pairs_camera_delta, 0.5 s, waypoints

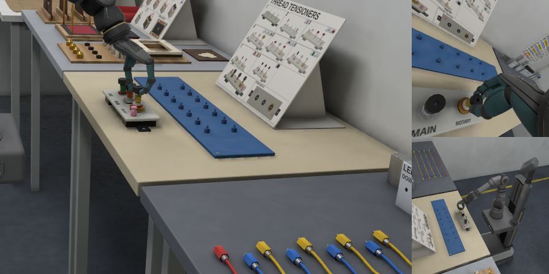R -154 -111 1556, -9 94 32, 93 20 -31, 17, tips 13 24 105, 20 54 106, 5 53 105. Base. Camera 470, 8 -95 -31

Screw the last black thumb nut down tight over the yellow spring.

position x=+0 y=-2 z=-1 rotation rx=-6.6 ry=+64.4 rz=+20.7 grip=-14 thumb thumb_x=+3 thumb_y=+17 thumb_z=-5 index index_x=-2 index_y=-12 index_z=-4 middle middle_x=+0 middle_y=-8 middle_z=-4 | base forward=+0 left=+0 turn_left=-0.1
